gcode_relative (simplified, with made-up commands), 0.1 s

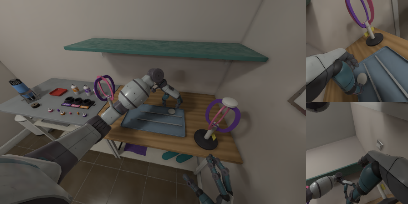R 404 -78 125, 61 79 8, 39 -39 83, 119, tips 21 -14 152, 30 130 154, 6 130 154. L 762 137 93, 7 1 -100, -26 97 -1, 64, tips 21 -16 153, 34 -101 154, 9 -100 154. Base. Head 24 41. Camera 214 34 598, 69 31 -66, 41 -91 0

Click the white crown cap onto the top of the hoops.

T2 G91 G1 X3.1 Y-2.0 Z-6.9 A0.2 B0.7 C0.0 S64.3
